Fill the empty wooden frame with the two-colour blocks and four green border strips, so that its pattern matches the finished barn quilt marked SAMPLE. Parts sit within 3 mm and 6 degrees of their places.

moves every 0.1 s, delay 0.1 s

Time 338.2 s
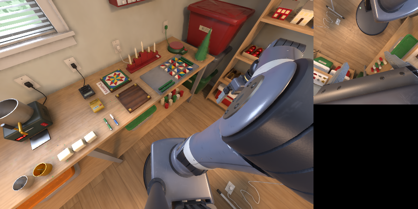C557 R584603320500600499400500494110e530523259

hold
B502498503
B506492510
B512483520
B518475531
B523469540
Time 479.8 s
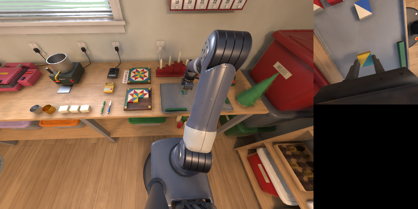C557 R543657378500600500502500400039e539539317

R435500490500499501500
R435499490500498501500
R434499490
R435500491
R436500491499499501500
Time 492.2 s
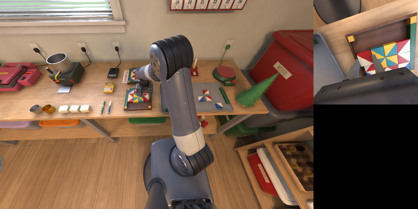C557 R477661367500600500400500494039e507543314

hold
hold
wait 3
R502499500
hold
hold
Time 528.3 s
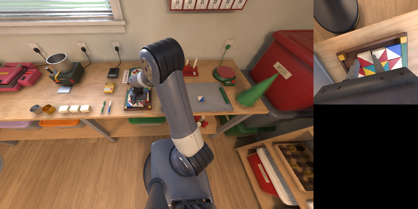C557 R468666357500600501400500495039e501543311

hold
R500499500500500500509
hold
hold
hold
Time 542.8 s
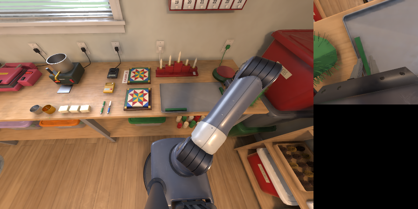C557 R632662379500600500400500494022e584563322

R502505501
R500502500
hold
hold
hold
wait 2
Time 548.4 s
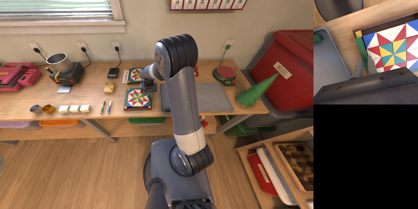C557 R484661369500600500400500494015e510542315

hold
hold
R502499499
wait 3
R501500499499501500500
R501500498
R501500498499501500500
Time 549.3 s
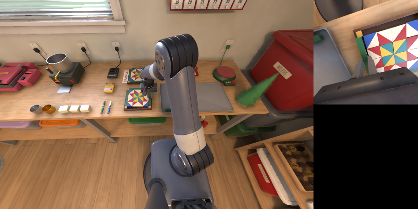C557 R484662369500600499400500494015e510543316

R500500499
hold
hold
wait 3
R501500500499500500500
R502501500
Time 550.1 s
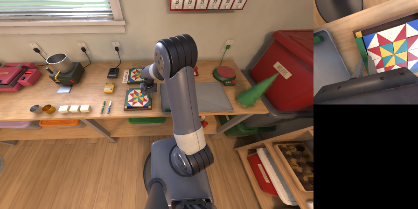C557 R484662369500600498400500495015e510543316

R502502500499500500500
R501502499498500500500
R501501500
R501500501
R501500501501500500500
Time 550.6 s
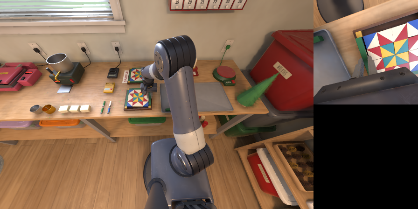C557 R484663369500600495400500495015e510544318

hold
R500501500502500500500
R500502499503500500500
R500502499503500500500
R499501498
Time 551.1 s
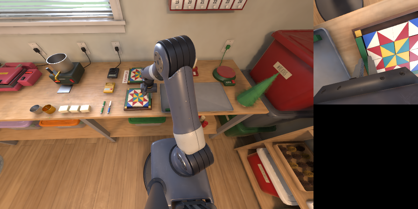C557 R484664369501600499400501495015e510544317

R499501499
R499501500
R500502500
R500503499
R501502499
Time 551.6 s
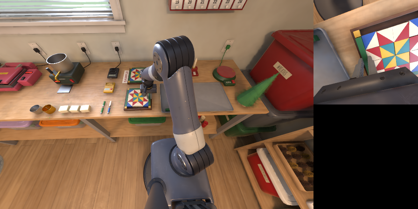C557 R483665369501600500400501495015e509545318

R501501499
hold
R501500499
hold
hold
R501499500500500500507
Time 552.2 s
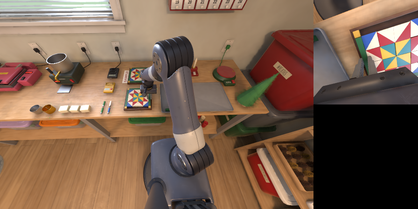C557 R483666369501600500400501495015e509545318

hold
hold
hold
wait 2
R502493498
R505487497
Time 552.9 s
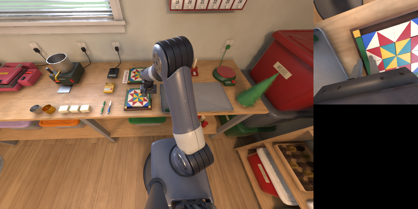C557 R483665369501600499400501495022e509544317

R516483492501504501500
R526484487500510501500
R531488484500521500500
R531493484500530500500
R531496484500533500500
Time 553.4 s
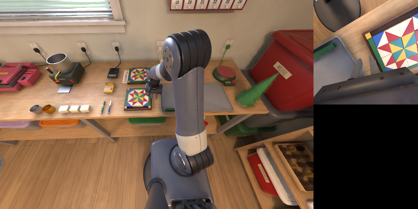C557 R496658363500600500403500524022e517537310

R532498484500534500500
R532499484500534500500
R531500484500534500500
R531500484500533500500
R531501484500534500500
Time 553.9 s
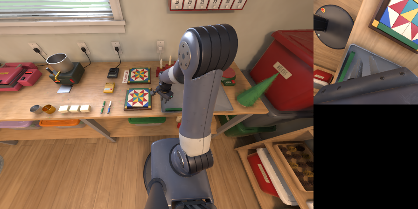C557 R513658355500600500437499578022e526532304

R531502484499534500500
R531503485500533500500
R529506486500529500500
R524508488500523500500
R515509492500514499500
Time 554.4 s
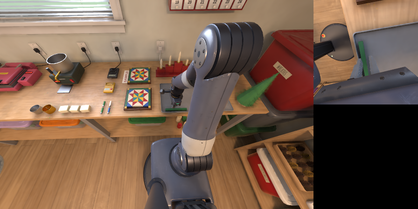C557 R528661348499600500489500599022e532531302

R508507495
R504505498
R501503499
hold
hold
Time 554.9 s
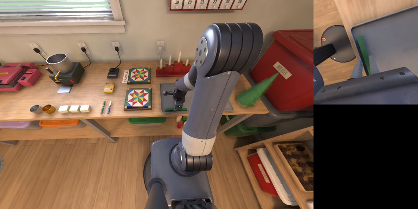C557 R530663346500600500494500600022e533531303

R501500500
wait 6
R500500500
hold
hold
hold
R500504499500501500500
R500508499
R500509500500501500500
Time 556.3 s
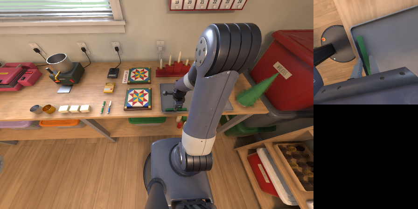C557 R530665347500600500494500600022e533532305

R500507500
R500504500
R500502500
R501501499
R501501499
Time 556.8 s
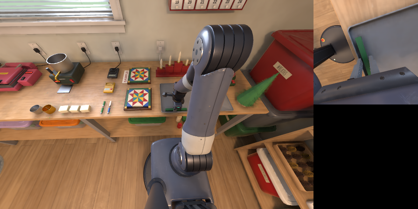C557 R530668347501600500495500600022e532534308

hold
hold
R500499500500500501490
hold
R500500500500500500500
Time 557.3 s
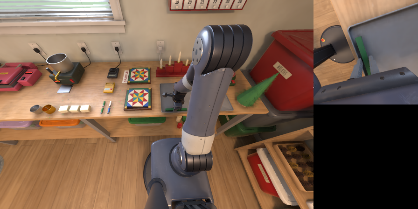C557 R530668347500600500495500600015e533534308

R500500499
hold
hold
hold
R501493499
R498485499
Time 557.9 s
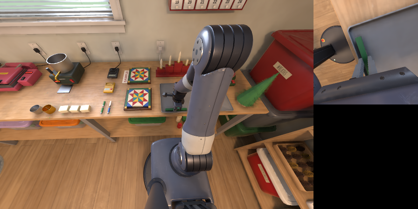C557 R530667346500600500495500600015e533533307

R486478500
R471476501
R454482502
R442490502
R437496502
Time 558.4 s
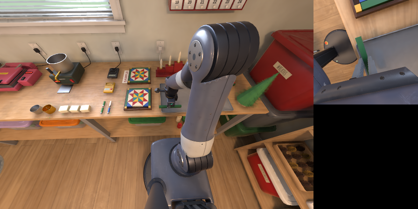C557 R511657347501600500495500600015e525530299

R437499503
R437500503
R437500502500499501500
R439501502
R442502503
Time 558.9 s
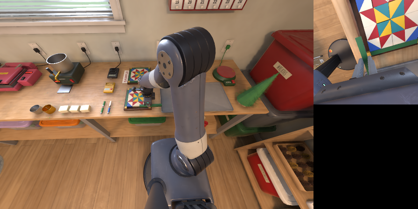C557 R477657348501600501494500600015e509535302

R452505502
R465507501
R479507501
R489507501
R496505500500500501500
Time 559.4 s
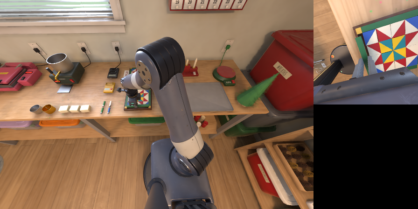C557 R460661349501600500494500600015e499541305

R500502500
R501501500
hold
hold
hold
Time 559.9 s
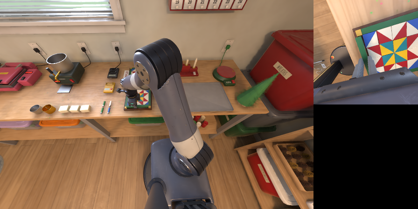C557 R460662349500600500494500600015e499541305

hold
hold
R502499499
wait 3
R501499500500500499500
R501499500500501498500
hold
R501500499
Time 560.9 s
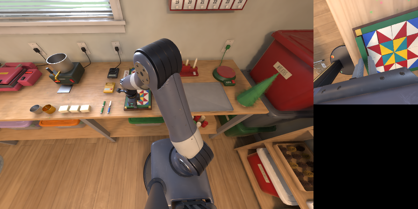C557 R460662349502600500495500600015e498541305

hold
hold
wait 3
R501501500
R502502500500500499500
R502502500500500498500
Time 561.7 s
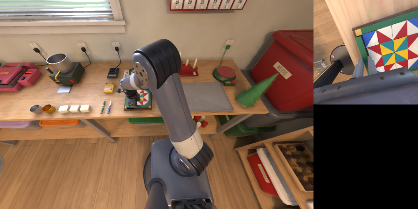C557 R460663349503600500495500600015e498542306

R501502500
R499501499
R499500499
R499500499
hold
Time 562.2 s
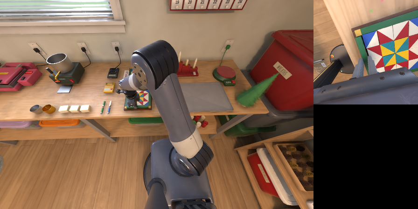C557 R459664349504600500495500600015e497543306

R501500500500500502500
R501501500500500503500
R502502501500500503500
R502502502
R501501502500500501500
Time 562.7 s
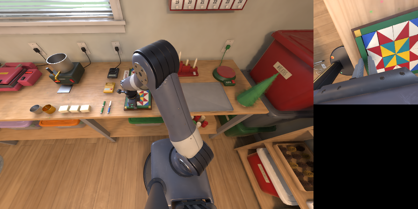C557 R459665350500600500495500600015e497543307

hold
R501501500
R501503500
R501503500
R501501499
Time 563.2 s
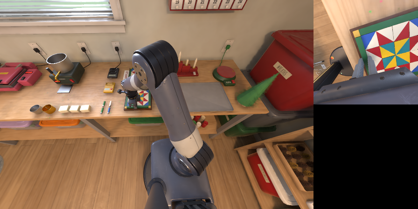C557 R459666350500600500495500600015e497543308

hold
hold
hold
R501500499500500500510
R501500499500500500507
hold
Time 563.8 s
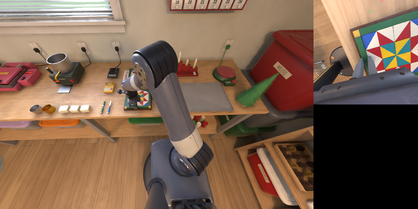C557 R459666350500600500495500600024e497544308

R501499500
hold
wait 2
R502492499
R503482500
R509470501
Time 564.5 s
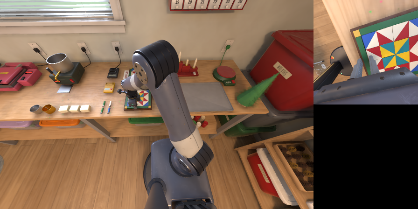C557 R460663350500600500495500600022e498542306

R517461502500500500540
R532459503500500500540
R546461505500500500540
R556469506500500500540
R560477507500500500539
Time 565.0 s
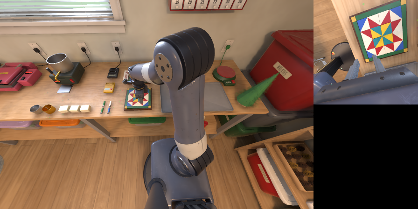C557 R479643353499600500495500600050e515531297

R561484507
R560489508500500499500
R552492506
R540495504
R526496503
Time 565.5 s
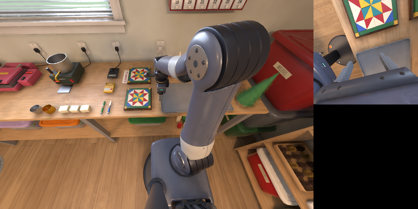C557 R507637357499600500495500600080e527527291

R516498502
R509499501
R505499501
hold
hold
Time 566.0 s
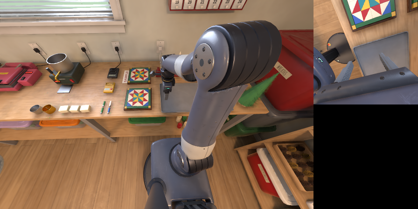C557 R511636358500600500495500600080e529527291

hold
hold
hold
R500500499
hold
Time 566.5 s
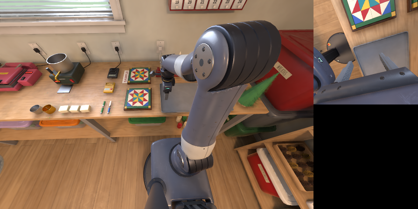C557 R511636357500600500495500600080e528527291

hold
hold
hold
hold
hold
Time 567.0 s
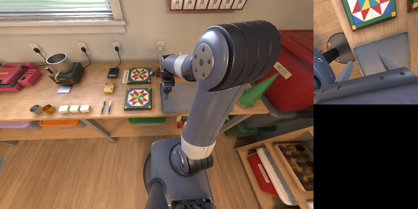C557 R511636357500600500495500600080e528527291

done
